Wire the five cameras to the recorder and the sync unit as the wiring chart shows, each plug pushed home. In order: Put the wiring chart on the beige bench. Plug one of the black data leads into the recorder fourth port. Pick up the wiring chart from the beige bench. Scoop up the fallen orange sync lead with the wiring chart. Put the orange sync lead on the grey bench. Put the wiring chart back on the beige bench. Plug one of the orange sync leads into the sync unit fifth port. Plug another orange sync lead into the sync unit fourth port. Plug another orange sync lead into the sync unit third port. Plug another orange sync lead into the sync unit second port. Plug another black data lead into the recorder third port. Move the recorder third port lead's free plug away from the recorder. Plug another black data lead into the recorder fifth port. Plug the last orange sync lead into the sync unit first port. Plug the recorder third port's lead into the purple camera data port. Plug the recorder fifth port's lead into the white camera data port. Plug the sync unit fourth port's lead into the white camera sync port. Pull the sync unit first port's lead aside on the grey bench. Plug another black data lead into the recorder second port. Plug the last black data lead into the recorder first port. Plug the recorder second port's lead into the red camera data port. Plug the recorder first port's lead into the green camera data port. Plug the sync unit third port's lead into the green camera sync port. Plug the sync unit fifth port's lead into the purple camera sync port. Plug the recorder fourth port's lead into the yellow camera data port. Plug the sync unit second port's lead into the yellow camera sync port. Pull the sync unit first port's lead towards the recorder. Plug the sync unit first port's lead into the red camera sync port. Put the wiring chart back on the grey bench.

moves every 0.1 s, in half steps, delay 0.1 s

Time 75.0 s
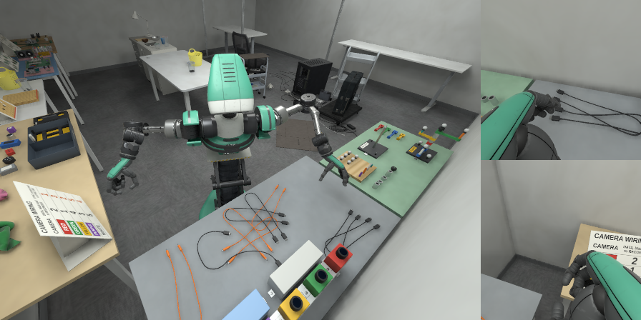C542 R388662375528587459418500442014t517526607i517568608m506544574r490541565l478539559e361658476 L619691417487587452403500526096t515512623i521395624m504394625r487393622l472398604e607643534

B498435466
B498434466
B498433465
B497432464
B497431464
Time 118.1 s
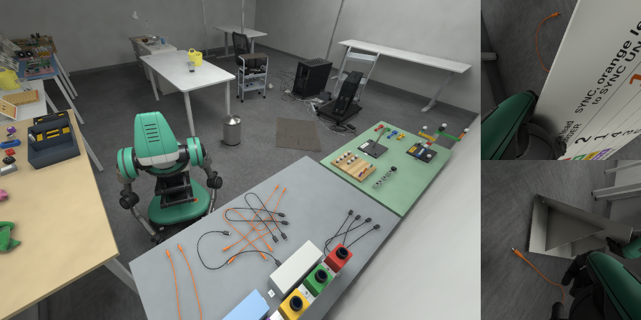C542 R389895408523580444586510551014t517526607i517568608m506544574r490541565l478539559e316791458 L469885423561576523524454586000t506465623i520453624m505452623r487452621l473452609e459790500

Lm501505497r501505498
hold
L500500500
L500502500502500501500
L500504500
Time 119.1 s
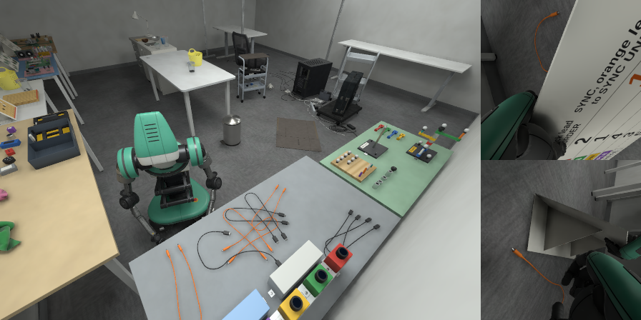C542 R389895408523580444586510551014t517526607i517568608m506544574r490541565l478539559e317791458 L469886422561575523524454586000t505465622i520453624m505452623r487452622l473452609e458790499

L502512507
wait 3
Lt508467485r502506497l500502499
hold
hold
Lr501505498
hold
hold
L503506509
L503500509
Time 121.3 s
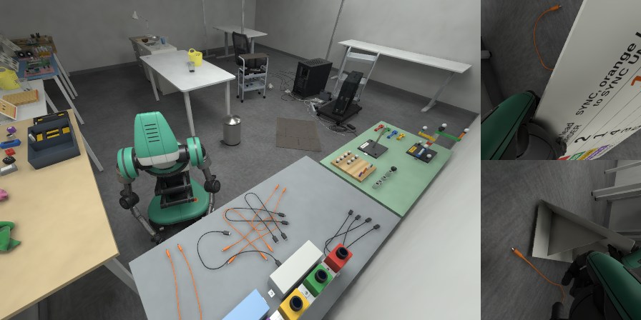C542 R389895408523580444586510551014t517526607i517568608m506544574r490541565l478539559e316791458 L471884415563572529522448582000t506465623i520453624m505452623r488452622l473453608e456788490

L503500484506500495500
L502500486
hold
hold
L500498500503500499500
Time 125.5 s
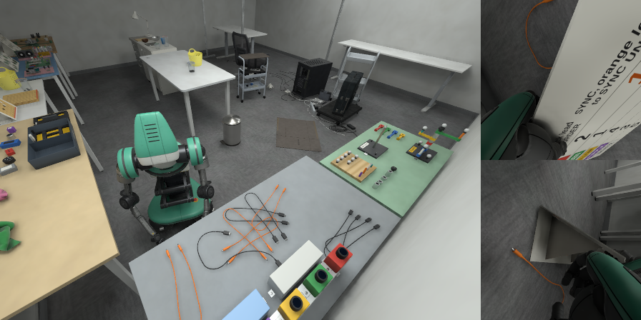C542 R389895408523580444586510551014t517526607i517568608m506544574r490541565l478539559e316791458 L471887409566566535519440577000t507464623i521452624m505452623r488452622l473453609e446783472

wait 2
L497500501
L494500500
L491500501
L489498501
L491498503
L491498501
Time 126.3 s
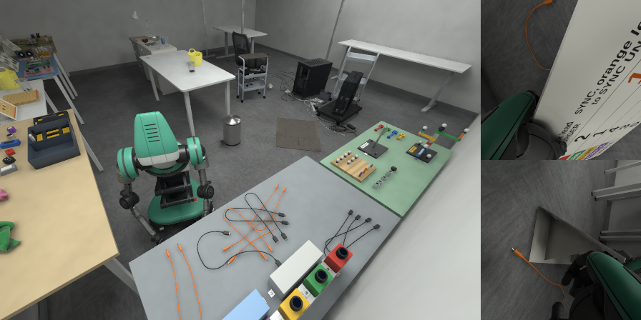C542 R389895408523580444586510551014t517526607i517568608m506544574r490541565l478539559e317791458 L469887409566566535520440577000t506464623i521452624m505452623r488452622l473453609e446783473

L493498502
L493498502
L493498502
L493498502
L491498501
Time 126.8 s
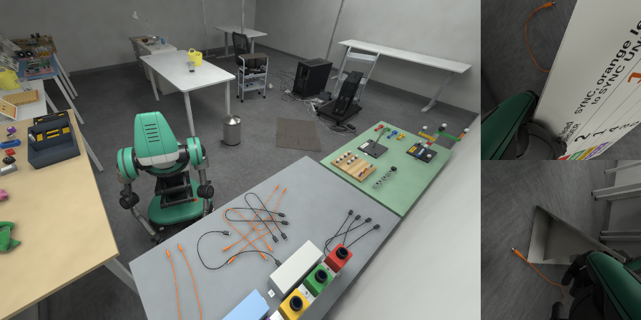C542 R389895408523580444586510551014t517526607i517568608m506544574r490541565l478539559e316791458 L468887410566566535520440577000t507464623i521452624m505452623r488452622l473453609e446784474

L491498501
L491498501
L493498502
L493498502
L494498500
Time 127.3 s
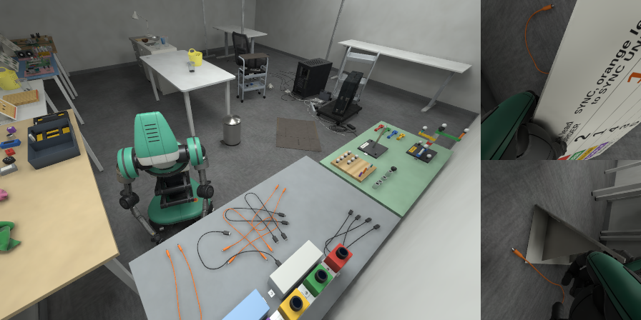C542 R389895408523580444586510551014t517526607i517568608m506544574r490541565l478539559e316791458 L466887410566566535520440577000t507464623i521452624m505452623r488452622l473453609e445784474

L494498500
hold
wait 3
L500496500
L500494500
L501494498
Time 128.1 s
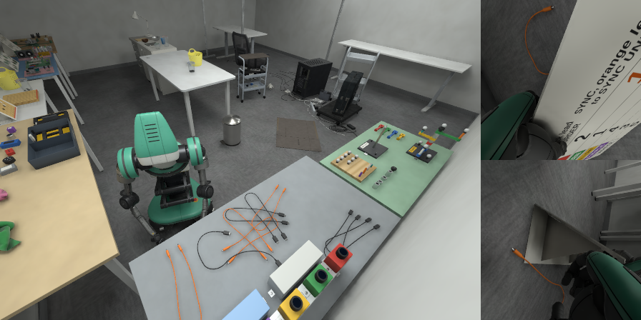C542 R389895408523580444586510551014t517526607i517568608m506544574r490541565l478539559e316791458 L465887410566566535520440577000t507464623i521452624m505452623r488452622l473453609e445785475

L499494497
L498494493
L499496491
L498496487
L496496486
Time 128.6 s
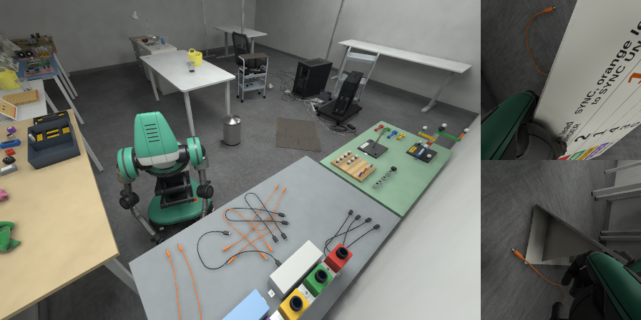C542 R389895408523580444586510551014t517526607i517568608m506544574r490541565l478539559e316791458 L465886409566566535520440577000t507464623i521452624m505452623r488452622l473453609e445784474

L496496484
L496498484
L496496484
L496496486
hold
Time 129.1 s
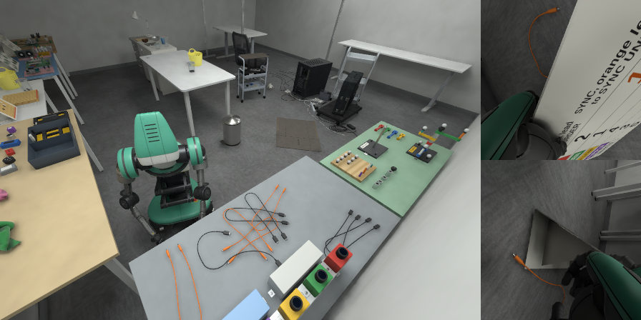C542 R389895408523580444586510551014t517526607i517568608m506544574r490541565l478539559e316791458 L464886405566566535520440577000t507464623i521452624m505451623r488452622l473453609e441780467

L499496496
hold
hold
hold
L497496501501500498500
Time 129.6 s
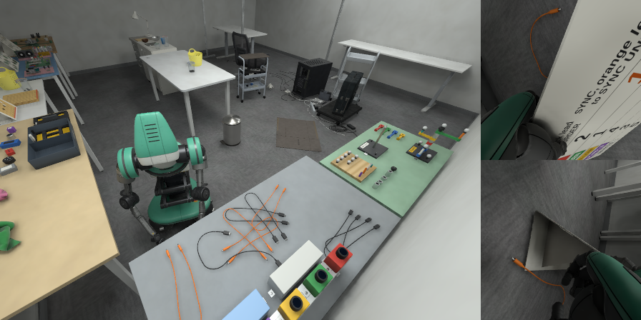C542 R389895408523580444586510551014t517526607i517568608m506544574r490541565l478539559e316791458 L464886405566566535520440577000t507464623i521452624m505451623r488452622l473453609e439779465

L493496502
L491494503499500497500
L492494504499500496500
L492494504499500496500
L491494503499500496500
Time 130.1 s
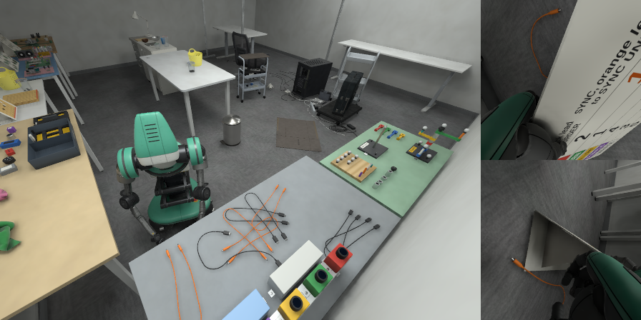C542 R389895408523580444586510551014t517526607i517568608m506544574r490541565l478539559e316791458 L463885405567565535518440578000t507464623i521452624m505451623r488452622l473453609e440781468

L492494504499500497500
L495494503499502497500
L497494501499500497500
hold
hold
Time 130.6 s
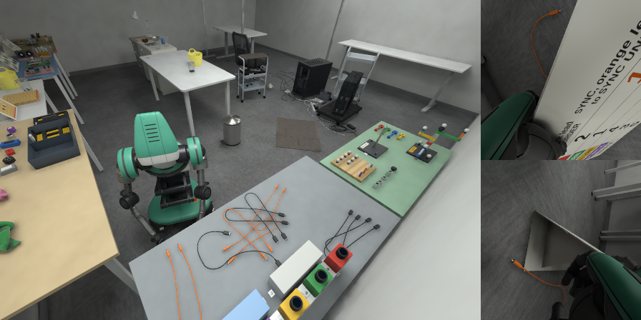C542 R389895408523580444586510551014t517526607i517568608m506544574r490541565l478539559e316791458 L461884406569564534517440578000t507464623i521452624m505451623r488452622l473453609e441783471

L498498499r502507497l500501499
hold
hold
Lr500505497
hold
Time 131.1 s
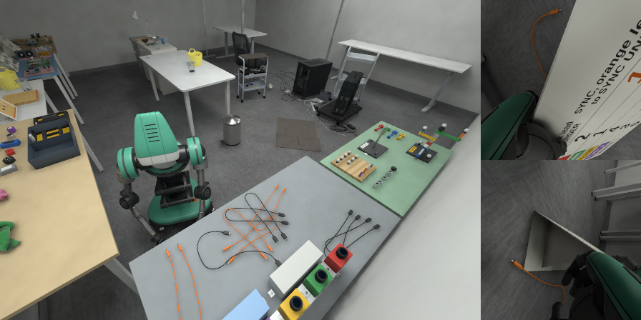C542 R389895408523580444586510551014t517526607i517568608m506544574r490541565l478539559e316791458 L461884406569564534517440579000t507464623i521452624m505451623r489452622l473453608e441783470

hold
R499498502 L499498504r501507497 B501500500
R498498508 L497498510 B504500500
R495500515 L495498515e519510520 B507500500
R494500521 L494500521r502508496e521512525 B511500500
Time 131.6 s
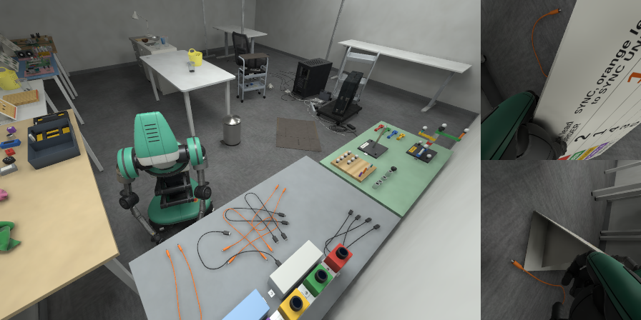C542 R389895408523580444586510551014t517526607i517568608m506544574r490541565l478539559e316791458 L461884406569564534517441579000t507464623i521452624m505452623r487452622l473453608e442783471

R492500525 L492500525e518514529 B512500500
R493498523 L493498523e512512529 B512500500
R494500519 L494498519 B510500500
R496498511 L498496512 B507500500
hold
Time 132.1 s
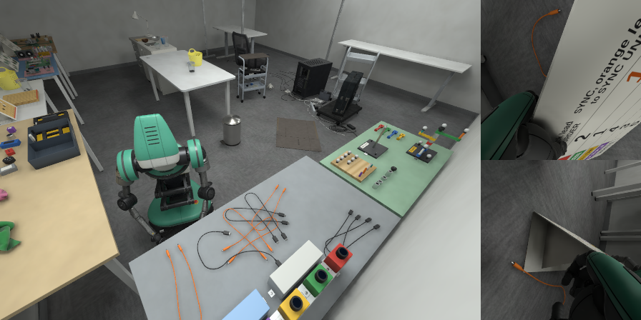C542 R389895408523580444586510551014t517526607i517568608m506544574r490541565l478539559e314791455 L461884406569564534517441579000t507464623i521452624m505452623r487453622l473453608e447786473

hold
hold
L498498499
hold
hold
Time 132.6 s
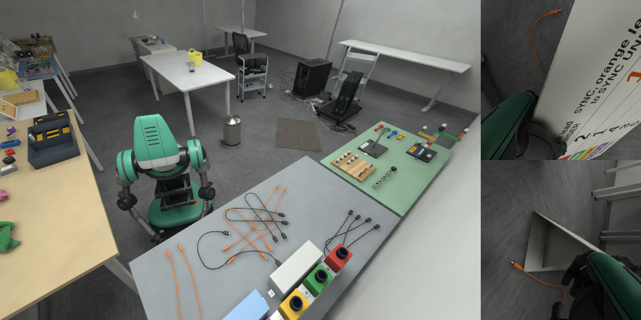C542 R389895408523580444586510551014t517526607i517568608m506544574r490541565l478539559e314791455 L461884406569564534517440579000t507464623i521452624m505452623r487453622l473453608e448787473

hold
L501498498
L499500496
L500500494
hold
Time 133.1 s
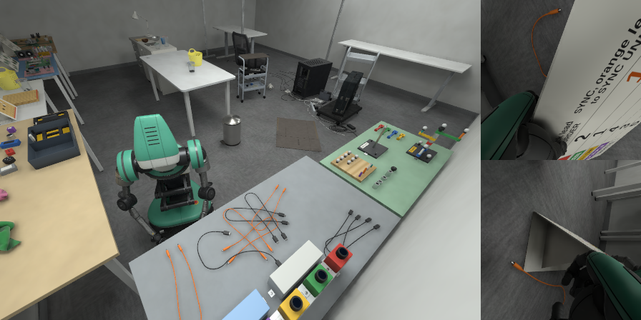C542 R389895408523580444586510551014t517526607i517568608m506544574r490541565l478539559e314791455 L461885405569564534517440579000t507464623i521452624m505452623r487453622l473453608e447786472

L499498496502500501500
L499500496
L500500494
L501500496499500502500
L498498493499500502500
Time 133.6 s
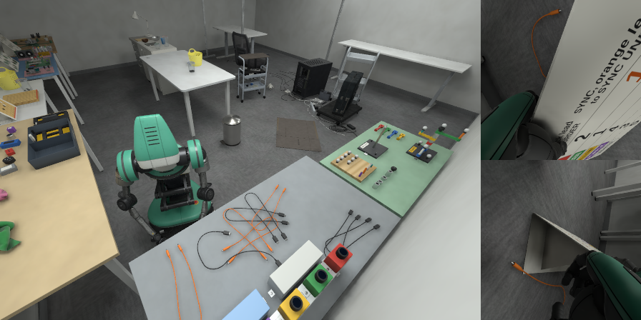C542 R389895408523580444586510551014t517526607i517568608m506544574r490541565l478539559e314791455 L461885404569564534517440578000t507464623i521452624m505452623r487453622l473453608e446786470

L500498494
L500498494
L499500496t507467484r503509495
L499500496
L500500494
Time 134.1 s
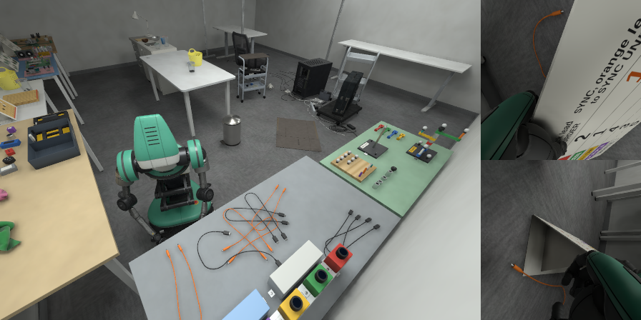C542 R389895408523580444586510551014t517526607i517568608m506544574r490541565l478539559e314791455 L461885403568565534517440578000t507464623i521452624m505452623r487453622l473453608e445785468

Lr500505497l501500500
hold
hold
L499498502502500501500r502508496
hold
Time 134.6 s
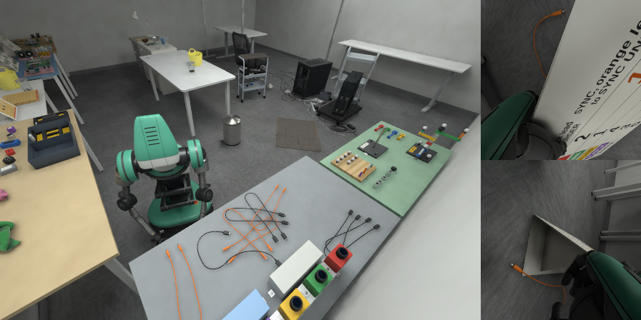C542 R389895408523580444586510551014t517526607i517568608m506544574r490541565l478539559e314791455 L461886402568565534518440578000t507464623i521452624m505451623r487452622l473453608e444784467

hold
Lr501506497
hold
hold
L502496501500498500500
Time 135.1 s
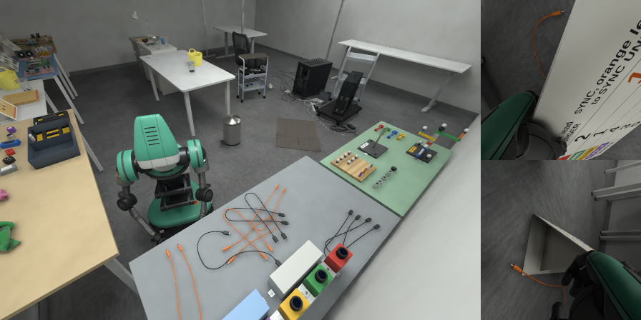C542 R389895408523580444586510551014t517526607i517568608m506544574r490541565l478539559e314791455 L461886402568565534518440578000t507464623i521452624m505451623r489452622l473453608e444784467

L504496501500494500500
L503498503500492500500
L503498503500492500500
L503498505500494500500
L505498504500494500500
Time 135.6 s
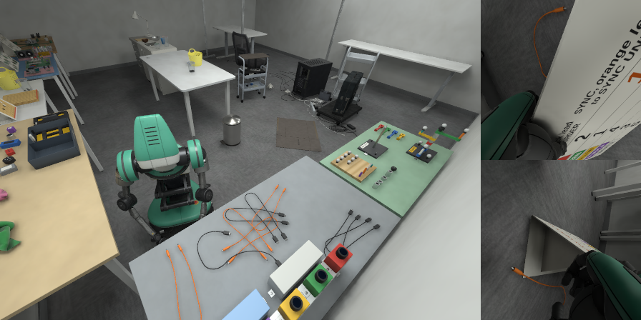C542 R389895408523580444586510551014t517526607i517568608m506544574r490541565l478539559e314791455 L462886403566565537514440579000t507464623i521452624m505451623r489452622l473453608e444784466

L503498505500492500500
L501498503500492500500
L501498503501494498500
L503498503503494499500
L503496503502492501500
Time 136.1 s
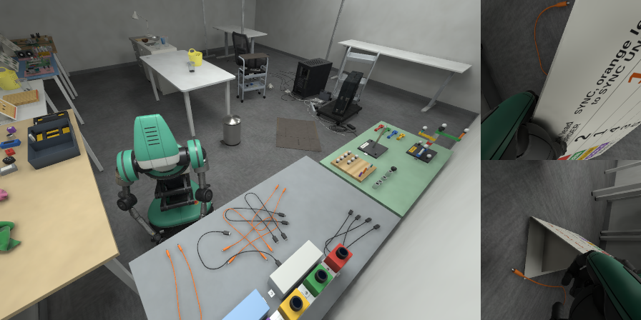C542 R389895408523580444586510551014t517526607i517568608m506544574r490541565l478539559e314791455 L462886404564565541509440580000t507464623i521452624m505451623r489452622l473453608e444784466

L503498503500492500500
L503498503500492500500
L503498503500494500500
L503496503500494500500
L503498505500494500500
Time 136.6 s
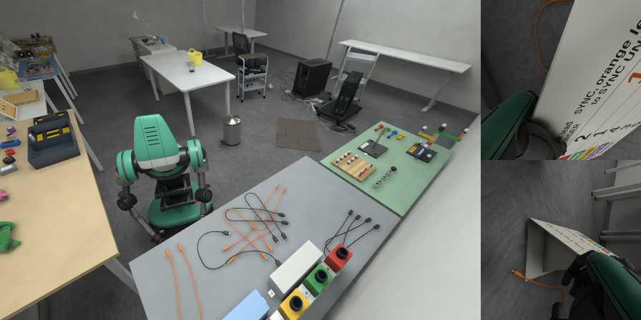C542 R389895408523580444586510551014t517526607i517568608m506544574r490541565l478539559e314791455 L463886405561565545504440580000t507464623i521452624m505451623r489452622l473453608e443783464

L501498503500492500500
L501498503500492500500
L501496503500492500500
L501498504503494499500
L501498504503494499500
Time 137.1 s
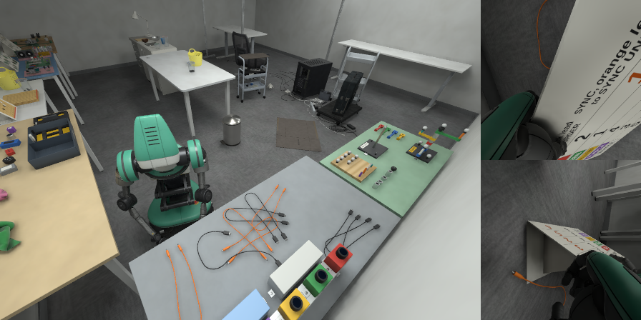C542 R389895408523580444586510551014t517526607i517568608m506544574r490541565l478539559e314791455 L463886406558565549499441580000t507464623i521452624m505451623r489452622l473453608e443783464

L499496502500494500500t508467484r500505497l499500500
L501498503500492500500
L501498503500492500500
Lr501507496
hold
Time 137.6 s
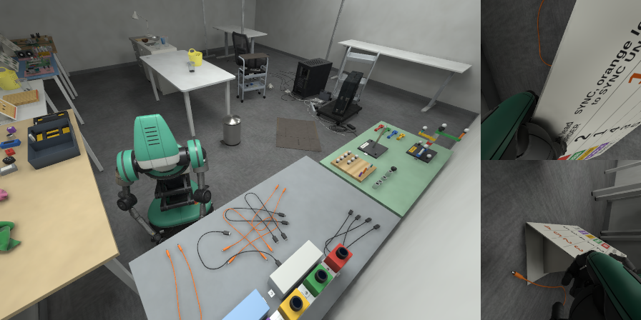C542 R389895408523580444586510551014t517526607i517568608m506544574r490541565l478539559e314791455 L463886407555565552494440580000t507464623i521452624m505451623r488452622l473453608e442781462

hold
hold
hold
L501496503
hold
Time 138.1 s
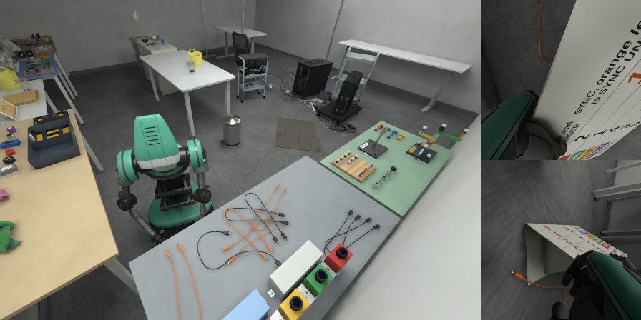C542 R389895408523580444586510551014t517526607i517568608m506544574r490541565l478539559e314791455 L463886407555565552494440580000t507464623i521452624m505451623r487452621l473453608e442782462

L503496503499500502500
L504494501
L505492504497500501500
L506490502497500501500
L507490504497500503500
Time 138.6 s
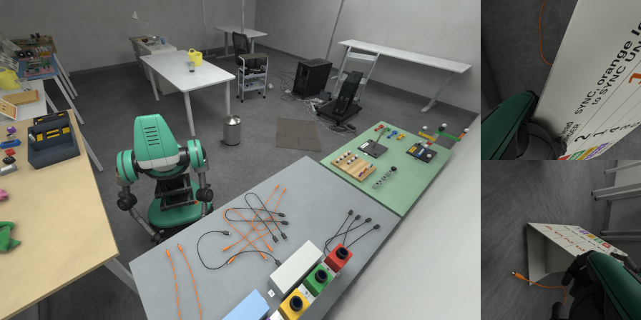C542 R389895408523580444586510551014t517526607i517568608m506544574r490541565l478539559e314791455 L464885407554566551495442581000t507464623i521452624m505451623r487452621l473453608e445783466

L510486503495500503500
L509486505494500505500
L511486505494500505500
L513486506494500505500
L513484506494500505500
